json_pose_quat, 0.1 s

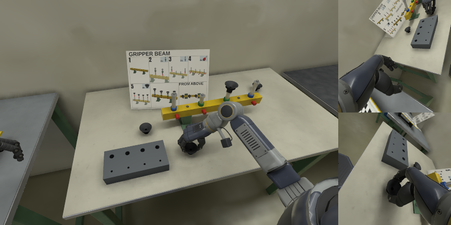R 454 -192 31, 0 0 -100, 25 97 0, 35, tips 15 22 124, 24 72 125, 6 71 125, -10 40 62, -21 39 57. L 422 381 192, 0 0 -100, -77 64 0, 52, tips 15 -13 124, 24 -81 125, 6 -80 125, -10 -40 66, -21 -39 60. Base. Head -13 45. Camera 112 -18 617, 69 -16 -71, -23 -97 0
{"right": {"position": [0.454, -0.192, 0.031], "rotation": [0.000, 0.126, 0.992, -0.001], "gripper": 0.035, "thumb": [0.015, 0.022, 0.124], "index": [0.024, 0.072, 0.125], "middle": [0.006, 0.071, 0.125], "ring": [-0.010, 0.040, 0.062], "little": [-0.021, 0.039, 0.057]}, "left": {"position": [0.422, 0.381, 0.192], "rotation": [0.002, 0.422, -0.907, 0.000], "gripper": 0.052, "thumb": [0.015, -0.013, 0.124], "index": [0.024, -0.081, 0.125], "middle": [0.006, -0.080, 0.125], "ring": [-0.010, -0.040, 0.066], "little": [-0.021, -0.039, 0.060]}, "base": [0.000, 0.000, 0.000], "head": [-0.227, 0.784]}

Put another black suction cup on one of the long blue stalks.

{"right": {"position": [0.454, -0.191, 0.034], "gripper": 0.019, "thumb": [0.016, 0.036, 0.121], "index": [0.023, 0.062, 0.123], "middle": [0.006, 0.063, 0.122], "ring": [-0.010, 0.040, 0.059], "little": [-0.021, 0.039, 0.055]}, "left": {"thumb": [0.015, -0.014, 0.124]}, "head": [-0.225, 0.784]}
